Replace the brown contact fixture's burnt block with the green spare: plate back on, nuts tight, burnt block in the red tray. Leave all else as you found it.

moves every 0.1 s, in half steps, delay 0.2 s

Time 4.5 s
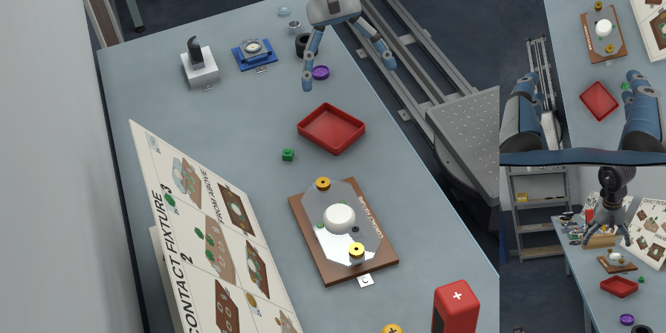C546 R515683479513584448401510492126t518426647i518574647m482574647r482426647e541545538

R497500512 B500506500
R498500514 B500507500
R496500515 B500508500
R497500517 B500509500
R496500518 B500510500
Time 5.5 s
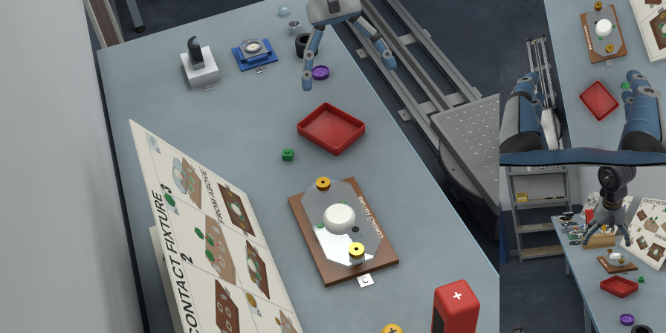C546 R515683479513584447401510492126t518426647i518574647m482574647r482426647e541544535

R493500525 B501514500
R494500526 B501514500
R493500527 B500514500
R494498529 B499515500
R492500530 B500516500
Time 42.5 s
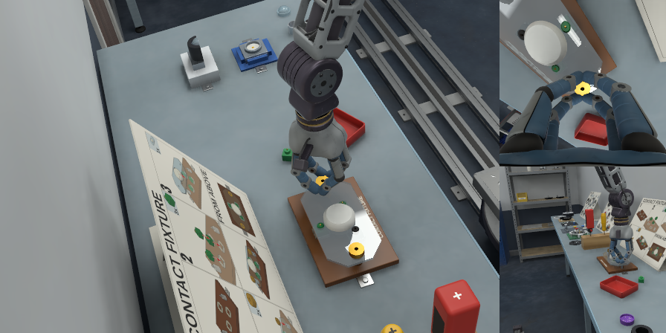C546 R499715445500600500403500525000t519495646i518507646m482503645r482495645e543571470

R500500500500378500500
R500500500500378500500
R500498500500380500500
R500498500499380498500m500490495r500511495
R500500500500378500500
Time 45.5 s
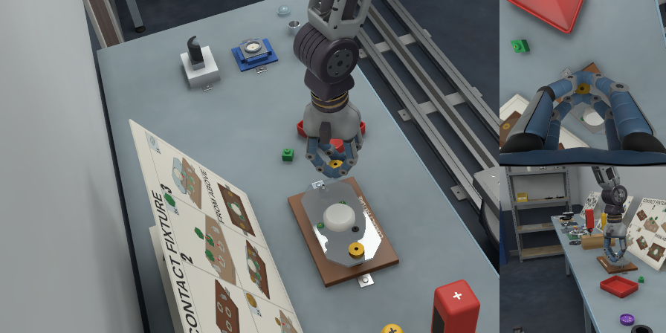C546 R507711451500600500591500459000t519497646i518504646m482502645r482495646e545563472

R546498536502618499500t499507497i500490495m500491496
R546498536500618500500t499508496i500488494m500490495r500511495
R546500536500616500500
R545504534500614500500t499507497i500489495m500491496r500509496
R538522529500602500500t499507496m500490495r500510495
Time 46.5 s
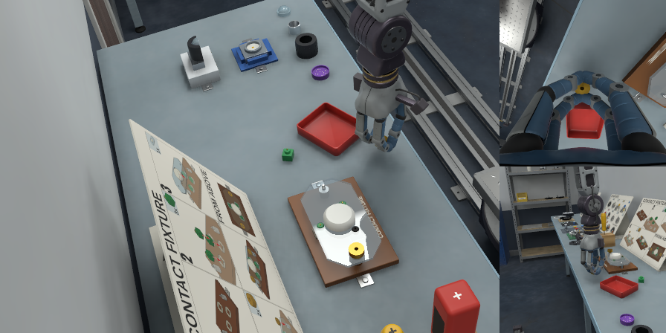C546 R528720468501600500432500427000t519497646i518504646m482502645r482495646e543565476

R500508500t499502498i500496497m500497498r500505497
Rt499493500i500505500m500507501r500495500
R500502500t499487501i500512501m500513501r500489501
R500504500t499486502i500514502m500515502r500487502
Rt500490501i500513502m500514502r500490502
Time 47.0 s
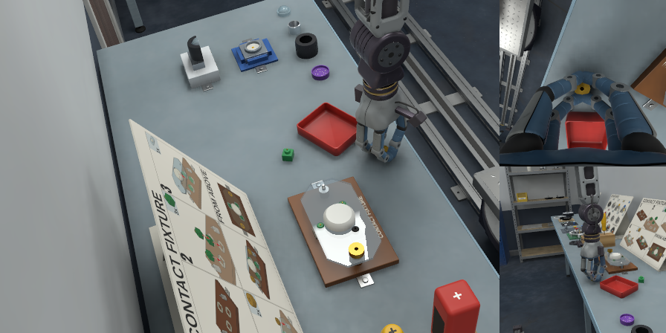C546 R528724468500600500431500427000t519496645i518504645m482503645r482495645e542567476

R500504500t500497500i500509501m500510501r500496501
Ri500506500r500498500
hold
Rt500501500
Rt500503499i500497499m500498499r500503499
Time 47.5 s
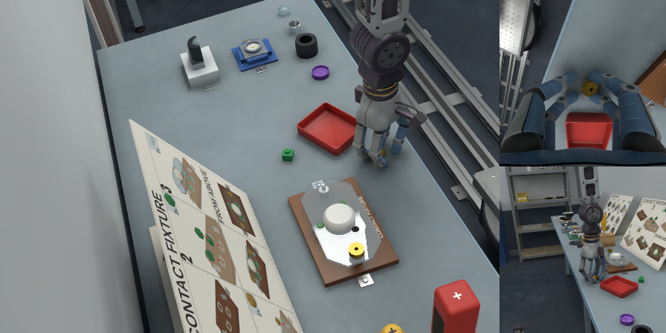C546 R528724468500600500431500427020t518483647i518519646m482519646r482485646e541568476

Rt500504498i500494498m500495498r500506498
R499504498t500503499i500494499m500496499r500504499
R500504500t500499501i500498501m500499501r500498501
R500504500t500496502i500502502m500502502r500494502
Rm500503502r500494502
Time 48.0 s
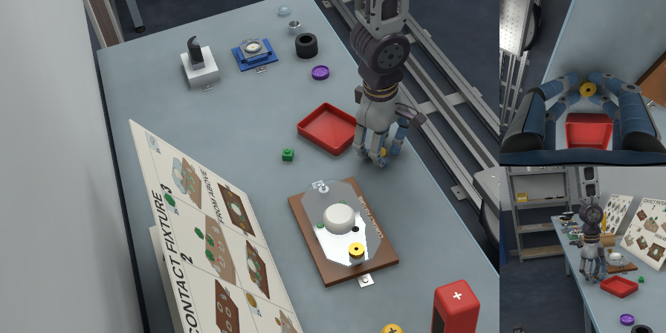C546 R528725468500600500431500427014t518486645i518516645m482516645r482488645e541568475

Rt500495501i500504501r500494501
Rt500495501m500504501r500494501
Rt500495501i500505501m500505501r500494501
Rt500495502m500505502r500495502
Ri500505501m500505502r500495502
Rm500505502
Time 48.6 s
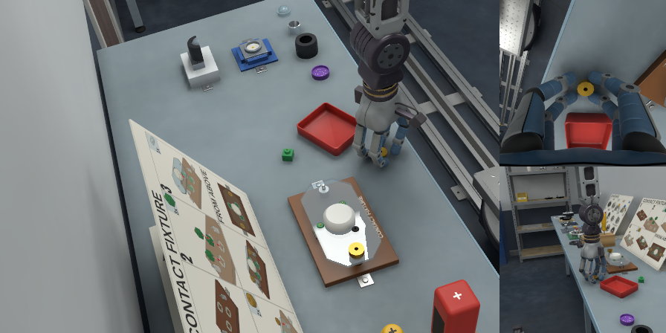C546 R528724468500600499431500427018t518483646i518517646m482516646r482483646e541568476

R500504500i500503501
R501496502
R501484502i500501501
R500462500t500500499i500498500m500501500r500500501
R499444496501506502500t500502499m500498499r500503499
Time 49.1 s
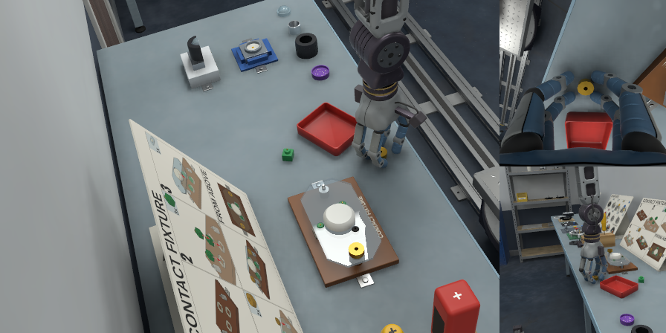C546 R528724468500600500431500427025t518479648i518521647m482520647r482479647e541567476

R492438476501534502500t500503499m500497499
R484444454500564500500i500498500r500503499
R479464436499588498500t500504499i500494498m500494498r500507498
R476486426499602498500t500501500i500499500m500499500r500501500
R476500421502610499500
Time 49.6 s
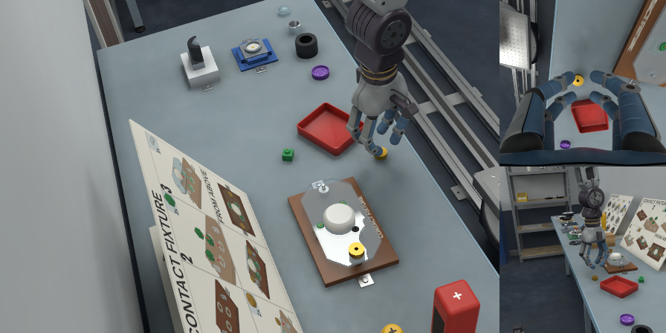C546 R526710462499600500412499453020t518482647i518518647m482518647r482482647e548556475

R476502421502612499500
R473500421500612500500i500501500
R474500423498612501500
R474500420498612501500
R473502418500614500500
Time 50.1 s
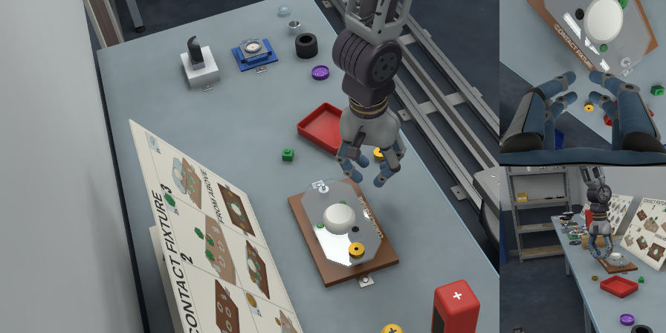C546 R520709441500600500413500550019t518483647i518518647m482517647r482483647e552559465

R473502418500616500500
R473500418500618500500
R473500421500614500500
R475502424500610500500
R481500440501588502500
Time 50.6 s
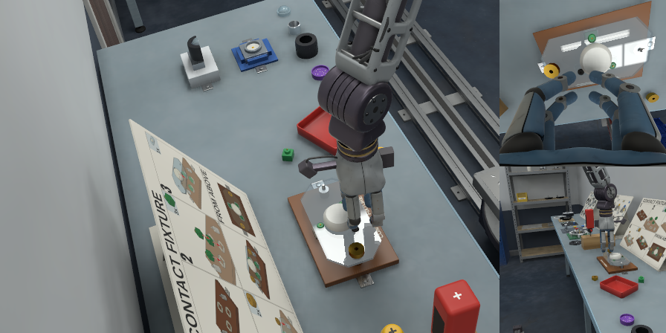C546 R513709419500600500502500600019t518483647i518518647m482517647r482483647e554568455

R487500458501560502500
R492500479498532501500
hold
hold
R500500500500500500500
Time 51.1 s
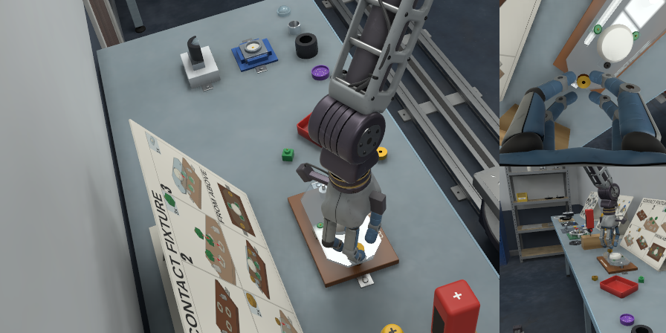C546 R509710407500600500557500582019t518483647i518518647m482517647r482483647e555575450

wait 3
R501508502t500501500i500499500m500499500r500501500
R503516500
R503524500
R501524502t500502500i500498500m500498500r500502500
R500520500t500505500i500495500m500495500r500505500
R499512498t500505500i500495500m500495500
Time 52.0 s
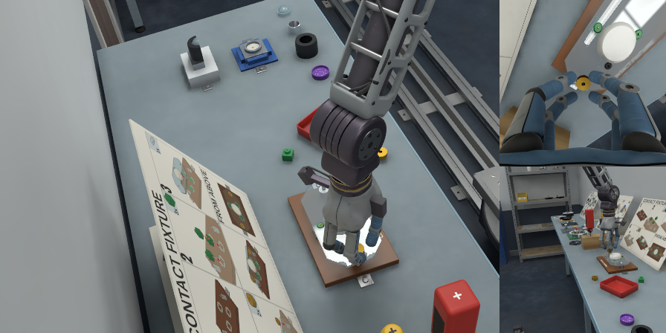C546 R510713407500600500557500582017t518484647i518517647m482517647r482484647e555578449

R500506500t500505500i500495500m500495500r500505500
Rt500505500i500495500m500495500r500505500
Rt500505500i500495500m500495500r500505500
Rt500505500i500495500m500495500r500505500
Rt500501499i500499499m500498499r500501499
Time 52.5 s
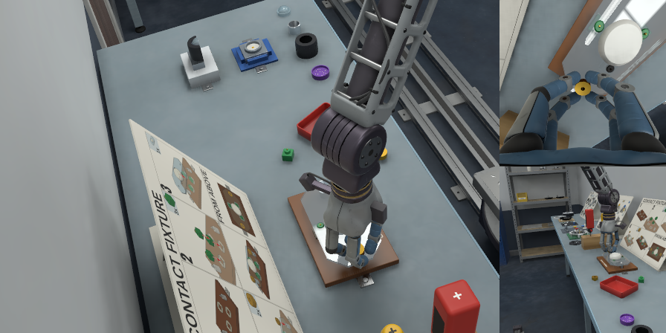C546 R510716407500600500557500582004t518491647i518511647m482511647r482489647e554580449

Rt500503498i500494497m500494497r500506497
Rt500507496i500490495m500489494r500510495
Rt500508496i500488495m500488494r500512495
Rm500488495
Rt500508497i500489495
R500500500500492500500m500488495r500511495
R500500500500450500500t500508496m500488494
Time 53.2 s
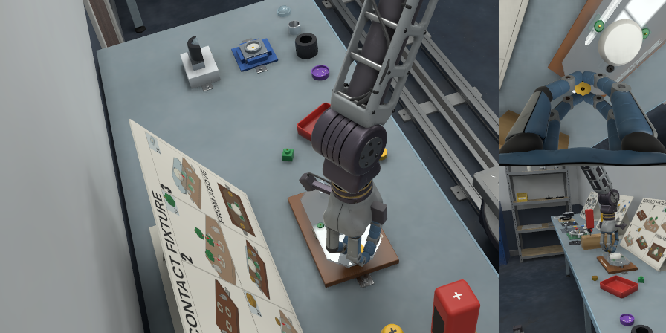C546 R510716407500600500557500582000t519494646i518506646m482506646r482494646e554580449

R500500500500406500500t500509496i500488494m500487494r500512494
R500500500500384500500i500487494
R498500501500378500500i500486493m500486493r500514493
R498500501500378500500t500510495i500485493m500485493r500515493
R500500500500378500500
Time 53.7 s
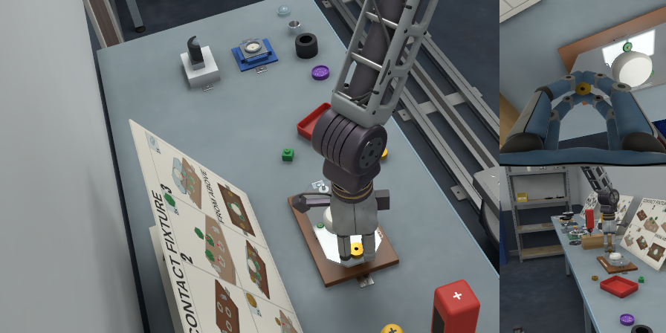C546 R510716407500600500492500600000t519495646i518506646m482506646r482494646e554580449

R500498500499378498500
R500500500499380498500
R500500500500380500500
R500500500498378501500
R500500500500378500500
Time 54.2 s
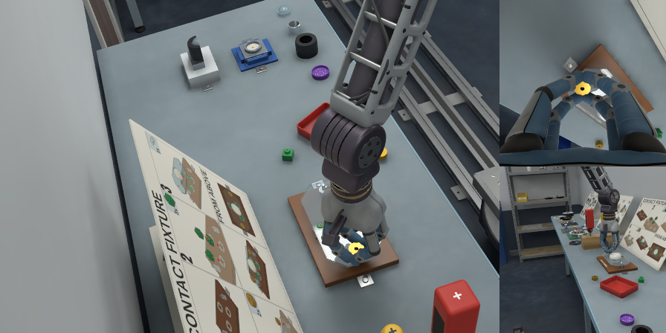C546 R510716407500600500403500526000t519495646i518506646m482505646r482494646e554580449

R500498500500378500500
R500500500500378500500
R500500500500380500500
R500500500500380500500
R500500500500378500500
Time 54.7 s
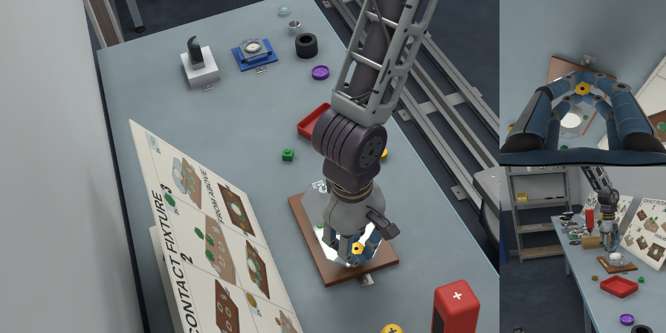C546 R510716407500600500427500432000t519495646i518506646m482505646r482494646e554580449

R500500500500378500500
R500500500500378500500
R498500501500378500500
R498500501500378500500
R500500500500380500500
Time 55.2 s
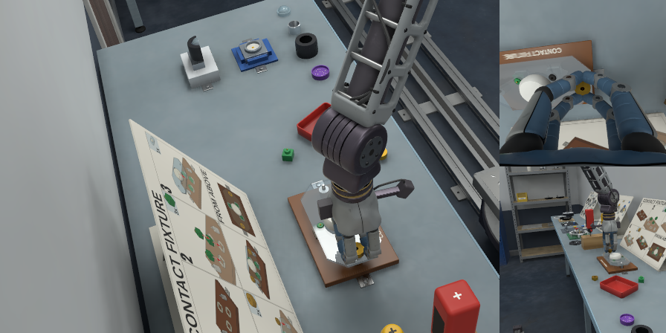C546 R510716407500600500530500405000t519495646i518506646m482505646r482494646e554580449

R500500500500380500500
R500500500500378500500
R498500501500378500500
R498500501500378500500
R500500500500386500500
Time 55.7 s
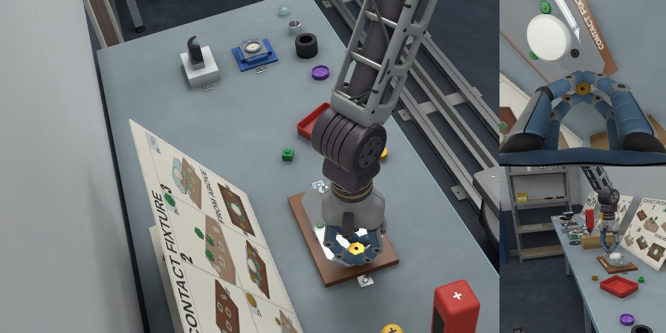C546 R510716407500600500600500496000t519495646i518506646m482505646r482494646e554580449

R501500502500426500500t499505497i500490495m500491495r500509495
R501500502500472500500t499497500i500501499m500502499r500499499
R500500500500494500500t500491501i500508501m500509501r500492501
Rt500491501i500509501m500509501r500492501
Ri500508501m500508501r500492501
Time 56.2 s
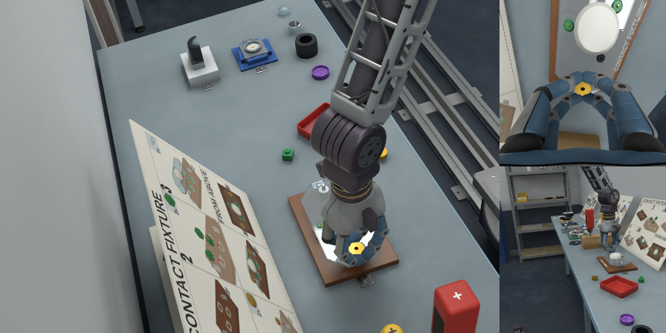C546 R510716407500600500587500550000t518493646i518507645m482506645r482493645e554580449

Rr500496500
R500500500500510500500i500501500
R500500500500550500500
R500500500500594500500
R500500500500616500500
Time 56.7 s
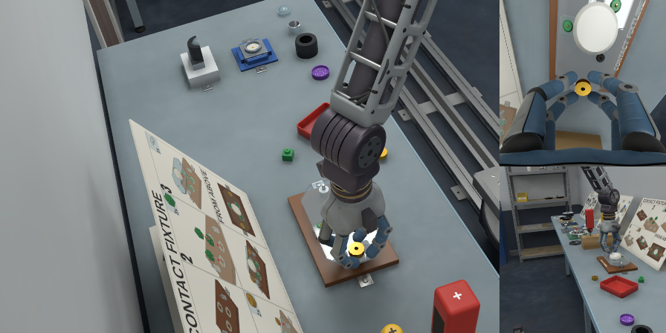C546 R510716407500600500593500536014t518485647i518515646m482515646r482485646e554580449

R500500500500622500500m500499500
R500500500500622500500
R500498500500622500500
R500500500502622499500
R500500500502622499500
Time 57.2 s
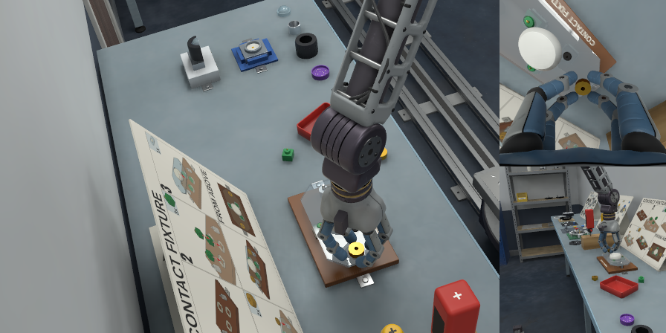C546 R510716407500600500581500442014t518485647i518515646m482515646r482485646e554580449

R500500500500620500500
R500500500500620500500
R500500500500622500500
R500500500500622500500
R500500500500622500500
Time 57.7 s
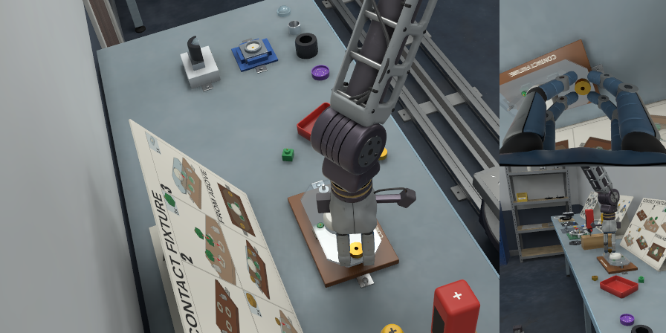C546 R510715407500600500483500401014t518485647i518515646m482515646r482485646e554580449

R500500500500622500500
R500500500500622500500
R500500500500620500500
R500500500502620499500
R500500500500622500500
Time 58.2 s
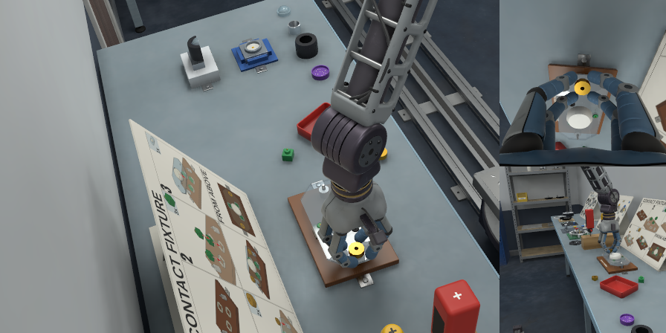C546 R510715407500600500401500484014t518485647i518515646m482515646r482485646e554580449

R500500500500622500500
R500500500500622500500
R500500500500622500500
R500500500500620500500t500502500i500499500m500499500r500501500
R500500500500620500500t500505500i500495500m500496500r500504500
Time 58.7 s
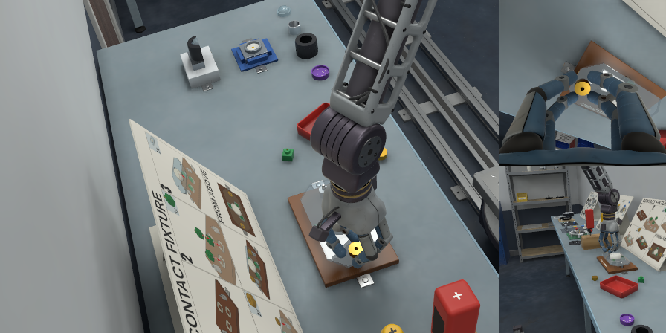C546 R510715407500600500434500575014t518485647i518515646m482515646r482485646e554580449

R500500500500622500500t500505500
R500500500502622499500t500505500i500495500m500495500r500504500
R500500500502614499500t500505500i500495500m500495500r500504500
R500500500500572500500t500505500i500495500m500495500r500504500
Rt500504500i500495500m500495500r500504500
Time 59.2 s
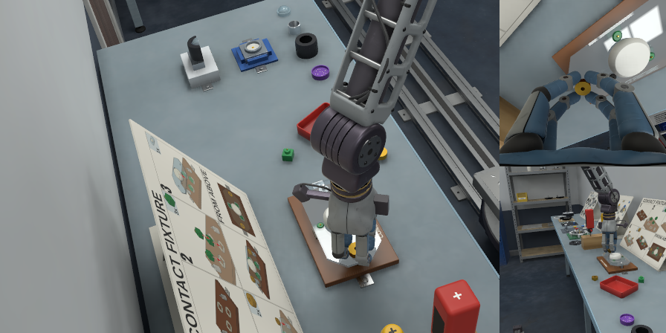C546 R510715407500600500538500592003t518491647i518510647m482510646r482489646e554580449

R500500500500504500500m500496500r500505500
Rt500502499i500498499m500498499r500501500
Rt500506497i500492496m500493496r500506497
R500500500500492500500t500510496i500487494m500488494r500511495
R500500500500450500500t500511495i500484493m500485494r500514494
R500500500500404500500m500486494r500513494
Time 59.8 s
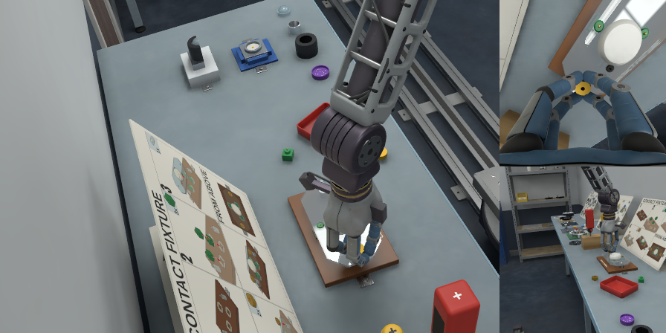C546 R510715407500600500557500582000t518494647i518507647m482507647r482492647e554580449

R500500500500384500500
R500500500500380500500
R500498500498378501500i500487494m500490495
R500498500498378501500
R500500500500378500500r500510495
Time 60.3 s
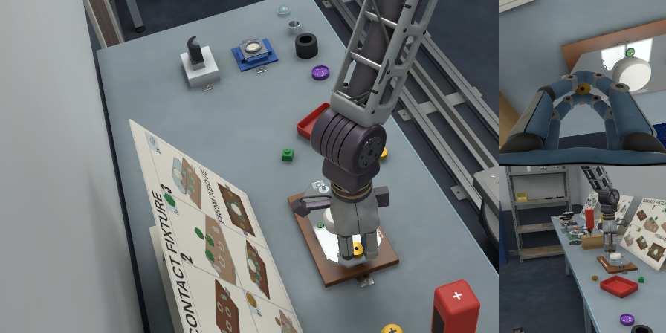C546 R510715408500600500481500598000t519497646i518505646m482503645r482495646e554580449

R500500500500378500500
R500498500500380500500
R500498500500380500500r500511495
R500500500500378500500
R500500500500378500500
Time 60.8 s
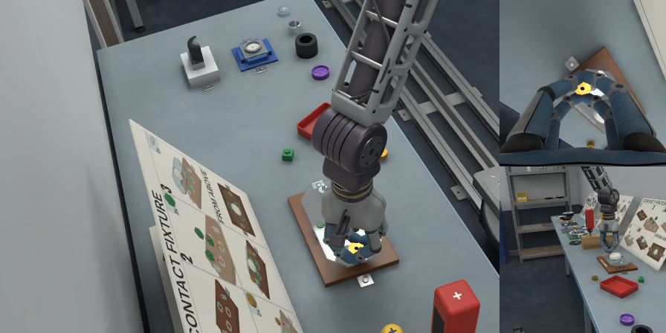C546 R510715407500600500403500525000t519497646i518505647m482502645r482495645e554579449

R500500500500378500500
R500500500500378500500
R500500500500378500500
R500500500500380500500
R500498500500380500500
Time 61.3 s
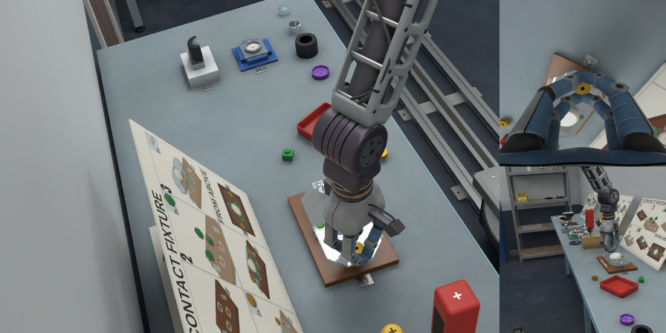C546 R510715407499600500435500424000t519497646i518505647m482502645r482494646e554579449

R500498500500378500500
R500500500500378500500
R498500501500378500500
R498500501500378500500
R500500500500378500500
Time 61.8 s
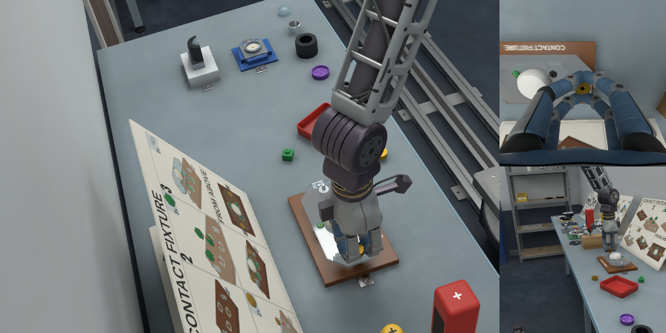C546 R510715407500600500540500408000t519497646i518505647m482502645r482495646e554579449

R500500500500380500500
R500500500500380500500r500510495
R500500500500378500500
R500500500500386500500
R500500500498426501500t499502498i500492495m500496497r500506497
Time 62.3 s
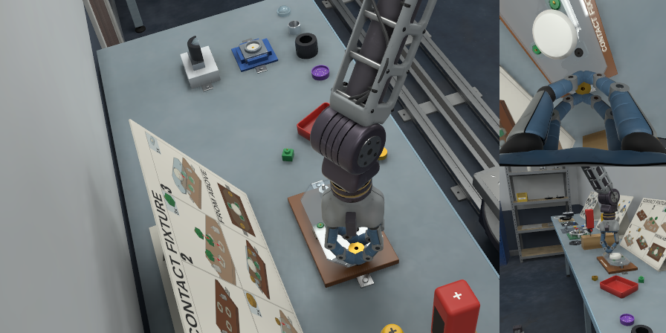C546 R510715407500600500600500496000t519498646i518506647m482503645r482495645e554580449

R500500500498470501500t499494500i500501498m500505500r500497500
Rt500488501i500509500m500512501r500491501
Rt500488501i500511501m500513502r500489502
Rt500490501i500510501m500513502r500490502
Rt500497500i500504500m500506501r500496500
